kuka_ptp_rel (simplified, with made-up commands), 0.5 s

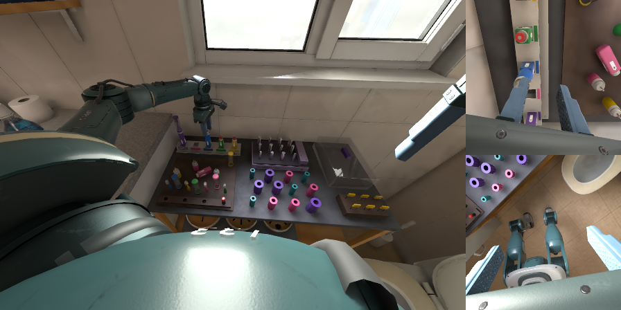R joints 133 39 -95 113 -50 98 -105, 328 -129 467, 0 0 -100, 0 -100 0, 110. L joints 77 57 -87 65 86 -80 -68, 530 456 150, 1 1 -100, -97 -23 -1, 37. Torso joints 443. Base. Head 32 47. Camera 97 42 603, 58 36 -73, 53 -85 0

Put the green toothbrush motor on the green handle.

L: PTP_REL {A1 -3.68, A2 5.02, A3 1.43, A4 15.61, A5 -2.78, A6 1.23, A7 47.08}
